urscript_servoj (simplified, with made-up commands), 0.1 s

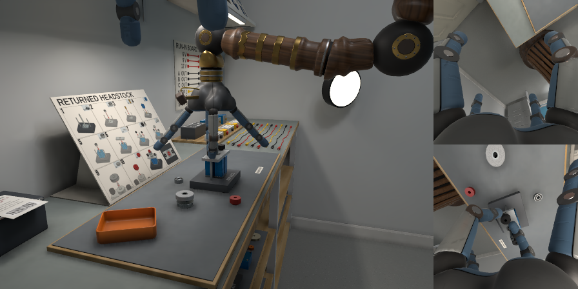R joints 5 1 8 99 0 -100 63, 540 -342 123, 0 0 -100, 24 -97 0, 28, tips 0 -24 179, 141 0 162, 0 24 179, -146 0 158. L joints -66 62 96 120 -63 -99 37, 559 205 368, 0 0 -100, 0 -100 0, 195, tips 0 110 179, 110 0 179, 0 -110 179, -110 0 179. Torso joints 681. Base. Camera 412 435 322, 14 -96 -23, -99 -15 0
right: servoj([0.0845, 0.0261, 0.1369, 1.7284, 0.0001, -1.7489, 1.1027])
right: rq_move(219)
right: set_thumb([0.000, -0.024, 0.179])
right: set_index([0.141, 0.000, 0.162])
right: set_middle([0.000, 0.024, 0.179])
right: set_ring([-0.146, 0.000, 0.158])
left: servoj([-1.1467, 1.0851, 1.6696, 2.0914, -1.0990, -1.7265, 0.6398])
left: rq_move(0)
left: set_thumb([0.000, 0.110, 0.179])
left: set_index([0.110, 0.000, 0.179])
left: set_middle([0.000, -0.110, 0.179])
left: set_ring([-0.110, 0.000, 0.179])
set_torso([0.681])
set_base([0.000, 0.000, 0.0000])

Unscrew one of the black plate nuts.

right: servoj([0.0846, 0.0283, 0.1367, 1.7261, -0.0002, -1.7515, 1.1032])
right: set_thumb([0.000, -0.023, 0.179])
right: set_index([0.146, 0.000, 0.158])
set_base([0.000, 0.000, -0.0004])
